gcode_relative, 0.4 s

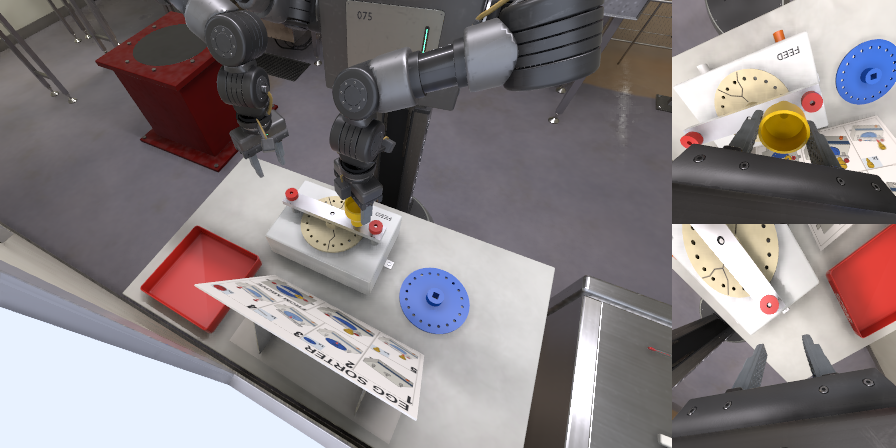R 443 -193 234, 0 0 -100, 86 -51 0, 50. L 476 38 206, 0 0 -100, 63 78 0, 57. Base. Camera 867 177 787, -49 -24 -84, -36 93 -6

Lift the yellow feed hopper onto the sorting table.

T1 G91 G1 X-0.4 Y-0.3 Z0.5 A0.0 B0.1 C-37.4 S50.3
T2 G91 G1 X-16.2 Y34.6 Z42.8 A0.0 B0.0 C0.0 S48.7
